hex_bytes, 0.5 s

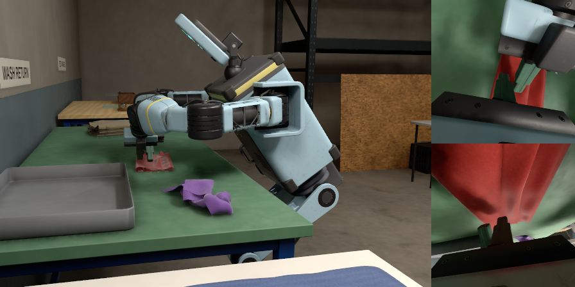R -233 306 1490, 14 79 -59, 97 0 22, 0. L -268 297 1486, -14 80 59, 98 1 22, 0. Base. Camera 339, 0 17 99, 100 -1 0

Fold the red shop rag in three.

82E82A828800800800FEE7A3818888800800800FFF800800800
